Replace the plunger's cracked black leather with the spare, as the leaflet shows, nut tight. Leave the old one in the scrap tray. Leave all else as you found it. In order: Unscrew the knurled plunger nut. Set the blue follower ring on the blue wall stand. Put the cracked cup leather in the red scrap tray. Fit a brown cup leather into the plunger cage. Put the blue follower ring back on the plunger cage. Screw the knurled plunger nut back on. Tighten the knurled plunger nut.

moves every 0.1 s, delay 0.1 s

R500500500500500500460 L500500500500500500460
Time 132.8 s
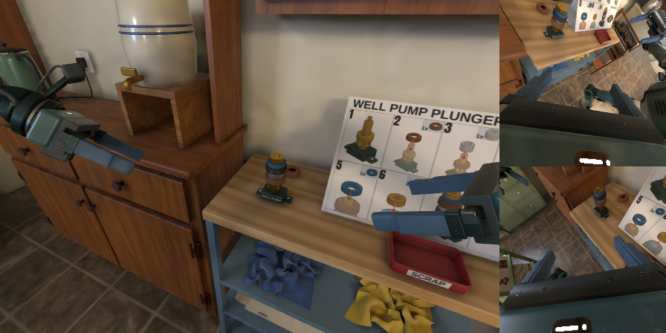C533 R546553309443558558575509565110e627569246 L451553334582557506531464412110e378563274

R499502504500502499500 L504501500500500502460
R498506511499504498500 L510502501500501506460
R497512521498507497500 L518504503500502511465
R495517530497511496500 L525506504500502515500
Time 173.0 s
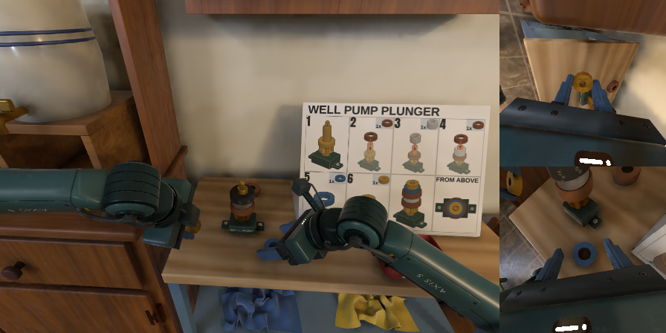C533 R514603337446572544563500578076e603588276 L473596339514585551517448583035e393539294

R491457509499505499500
R486458514499505499500
R481462519499506500500
R477466522499506500500
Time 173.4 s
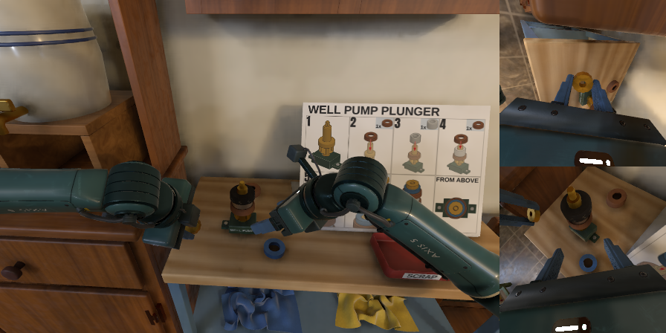C533 R510585342450573546568500573076e595581289 L473596339514585551517448583035e393539294

R475469524500505499500
R475473524500505499500
R479487520500504499500
R485503515500503500500
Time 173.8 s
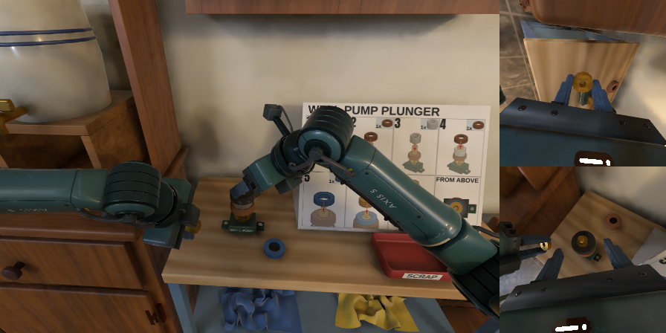C533 R501574350454574549573500568076e584574297 L473596339514585551517448583035e393539294

R493513508500502500500
R498517503
R500519500
R501519500
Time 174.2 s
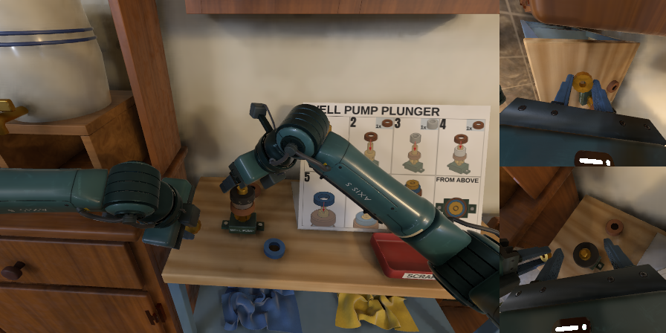C533 R496578354456575550575500566076e580574299 L473596339514585551517448583035e393539294

R500515499
R500509499
R500504500
hold
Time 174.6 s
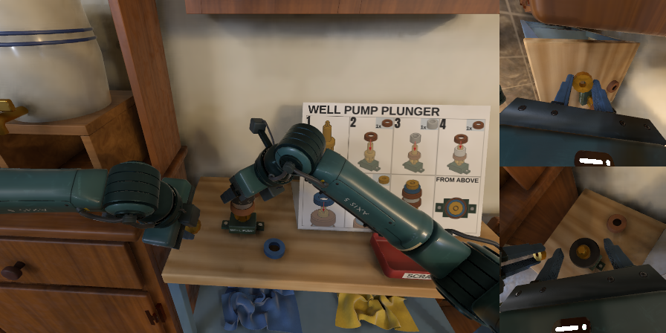C533 R496584354456574550575500566076e581577297 L473596339514585551517448583035e393539294

hold
hold
R500500500500500500460
R500500500500500500460
R500500500500500500460
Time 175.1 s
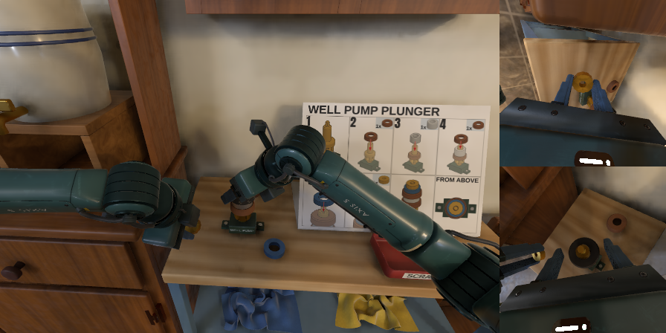C533 R496584354456574550575500566071e581578297 L473596339514585551517448583035e393539294

R500500500500500500460
R500500500500500500460
R500500500500500500490
R500500500500500500490
R500500500500500500490
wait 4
R500497500
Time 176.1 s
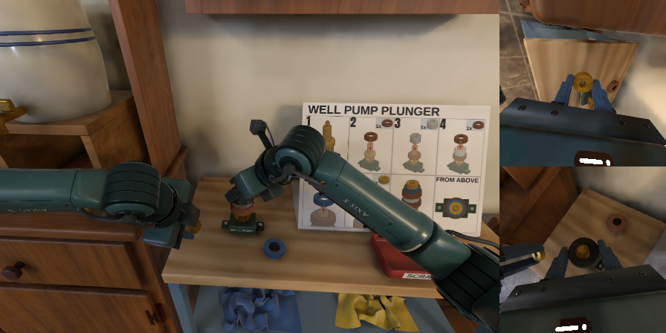C533 R496584354456574550575500566054e581578297 L473596339514585551517448583035e393539294

R500493500
R500487500
R500483500
R500477500
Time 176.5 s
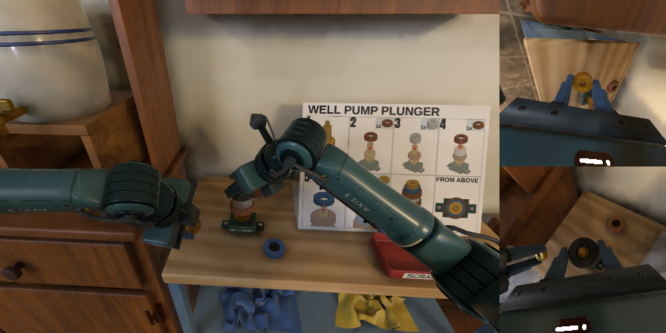C533 R497580354456574550575500566054e581576297 L473596339514585551517448583035e393539294

R503474499500501500500
R517479496500505500500
R533489491500509500500
R545500489500512500500
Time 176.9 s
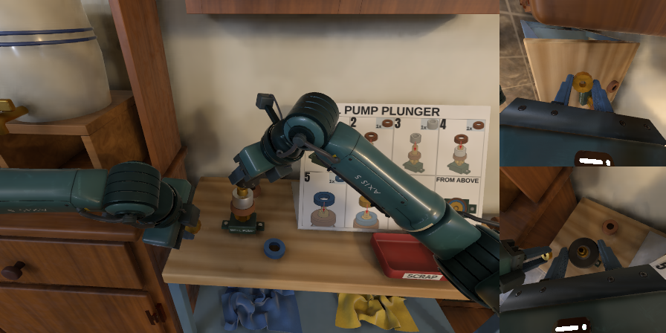C533 R504571352459574553579500561054e584572298 L473596339514585551517447583035e393539294

R550508487500513500500e534512480
R552513487500512500500e535514475
R553514486500512500500
R552514486499513500500
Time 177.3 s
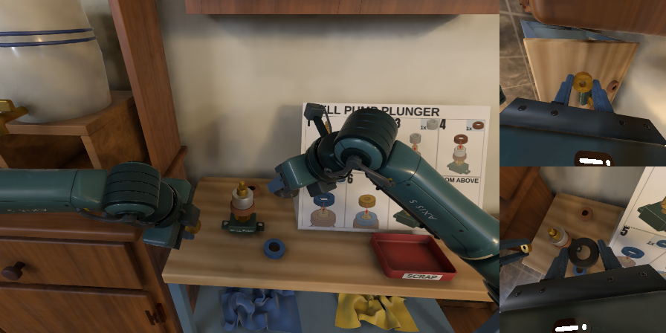C533 R522575348468574559588500548054e595576291 L473596339514585551517447583035e393539294

R552513486499513499500
R552513487500512499500
R553513486500512500500
R553513486500513500500
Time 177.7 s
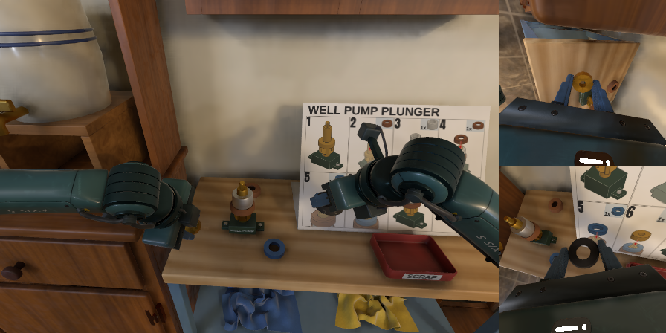C533 R544581342479574564595500531054e611578278 L473596339514585551517448583035e393539294

R552512486500513499500
R552512486500512499500
R552512486500512500500
R552512486500512500500
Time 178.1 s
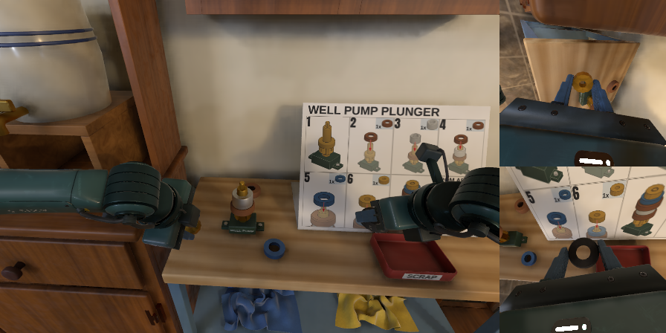C533 R567586336491574567599500513054e625575259 L473596339514585551517448583035e393539294

R549513486500512500500
R538519489499511499500
R525523493499509499500
R513520498500505500500 L500500500
